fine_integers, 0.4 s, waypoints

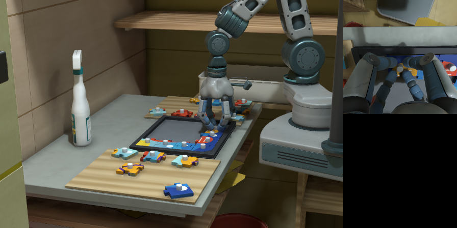R 371 28 37, 0 0 -100, 50 87 -1, 23, tips 0 -21 157, 21 0 157, 0 21 157, -21 0 157. Base. Camera -466 1528 614, 53 -79 -30, -83 -55 -2
37138,2767,3651,-8055,-30337,83,2270,0,-2109,15702,2126,0,15708,0,2062,15694,-2103,0,15702,0,0,0

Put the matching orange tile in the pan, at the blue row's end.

37066,3049,5611,-8053,-30333,91,2495,0,-2153,15703,2213,0,15712,0,2274,15714,-2219,0,15708,2,0,0
